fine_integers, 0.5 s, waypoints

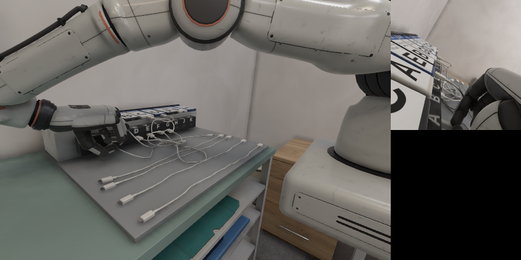R 624 232 42, 1 -49 -87, -16 -86 48, 0, tips 20 57 155, 27 73 158, 9 64 90, -14 61 80, -31 59 73. Base. Camera 122 486 254, 62 -74 -27, -76 -65 5
62411,23233,4170,26228,-2023,708,0,2047,5748,15535,2731,7311,15804,950,6413,9001,-1412,6054,8047,-3125,5882,7314,0,0,0

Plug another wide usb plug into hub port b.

60560,23226,3942,26203,-2123,639,57,2549,6632,15042,2928,6197,15101,950,6413,8800,-1512,6154,7797,-3125,5982,7164,-33,2,2
